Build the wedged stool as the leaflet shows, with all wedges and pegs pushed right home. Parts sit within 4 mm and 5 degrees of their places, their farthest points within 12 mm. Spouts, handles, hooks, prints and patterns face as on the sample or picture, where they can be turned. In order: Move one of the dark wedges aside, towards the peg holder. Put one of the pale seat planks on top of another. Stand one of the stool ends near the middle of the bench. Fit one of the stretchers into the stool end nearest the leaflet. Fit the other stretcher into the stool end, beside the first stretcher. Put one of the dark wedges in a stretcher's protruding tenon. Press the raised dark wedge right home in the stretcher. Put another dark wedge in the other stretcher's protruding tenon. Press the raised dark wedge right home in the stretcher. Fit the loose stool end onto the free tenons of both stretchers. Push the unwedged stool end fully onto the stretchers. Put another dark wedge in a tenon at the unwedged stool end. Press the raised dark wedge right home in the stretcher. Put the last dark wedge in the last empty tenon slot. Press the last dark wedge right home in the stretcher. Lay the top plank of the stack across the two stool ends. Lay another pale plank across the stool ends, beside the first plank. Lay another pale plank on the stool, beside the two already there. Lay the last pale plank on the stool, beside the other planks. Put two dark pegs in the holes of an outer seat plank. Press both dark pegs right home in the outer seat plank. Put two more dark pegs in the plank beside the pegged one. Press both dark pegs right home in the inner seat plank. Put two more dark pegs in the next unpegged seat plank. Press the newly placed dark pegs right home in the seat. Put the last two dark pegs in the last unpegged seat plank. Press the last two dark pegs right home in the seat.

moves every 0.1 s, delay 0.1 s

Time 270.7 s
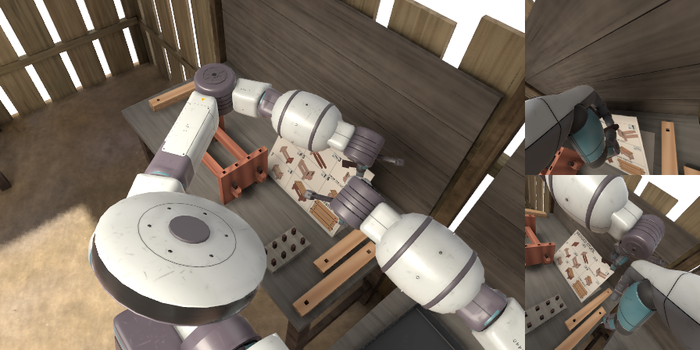C552 R551721390500600501545499589015t521533653i523583654m509554593e613682278 L569745447501600500475500403000t524456633i528430635m509445580e458687473

L453494508500517500500e433506509
L457497507500516500500
L464497505499514501500
L475496504499510501500
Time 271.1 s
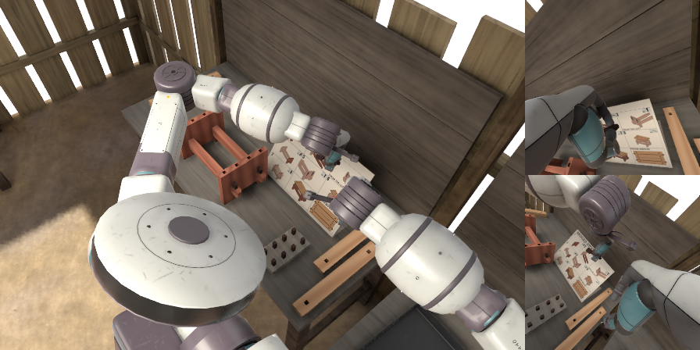C552 R551721389500600500545500589015t521533653i523583654m509554593e613682278 L549744450501600500452501412000t524456633i528430635m509445580e430689477

L485499502499506500500
L494500501
hold
hold
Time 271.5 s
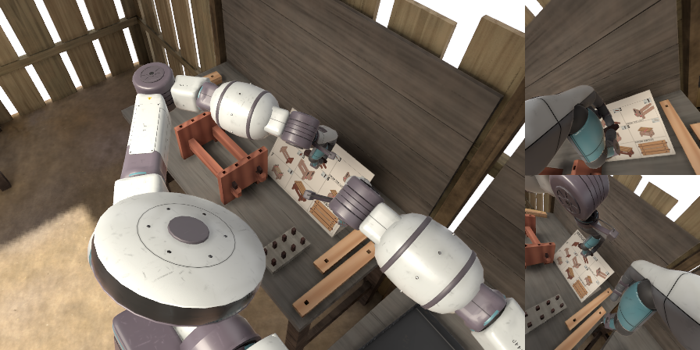C552 R551721389500600500545500589015t521533653i523583654m509554593e613682278 L541742451501600499443500418000t524456633i528430635m509445580e418690477

hold
hold
hold
hold
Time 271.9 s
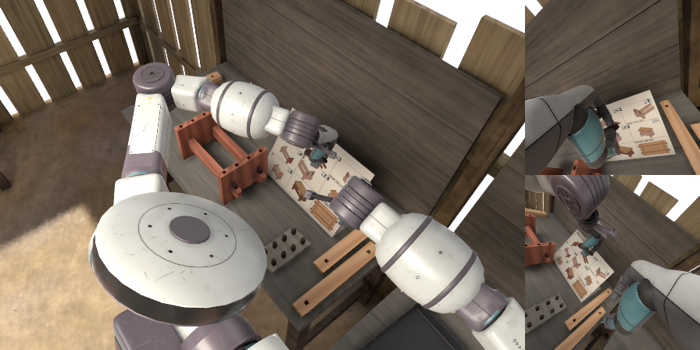C552 R551721389500600500545500589015t521533653i523583654m509554593e613682278 L541742451501600499443500418000t524456633i528430635m509445580e418690477

L499500500
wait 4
B500502500
B500505500
B499507500
